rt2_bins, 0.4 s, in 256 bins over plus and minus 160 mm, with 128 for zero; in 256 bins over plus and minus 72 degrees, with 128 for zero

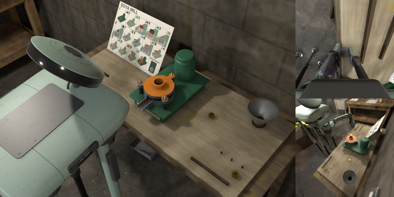R 474 448 32, 28 -3 -96, 95 -12 28, 21. Base. Camera -312 -705 1285, 53 45 -72, 61 -79 -5

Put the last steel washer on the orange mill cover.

0 131 122 152 128 129 125 212 128 128 128
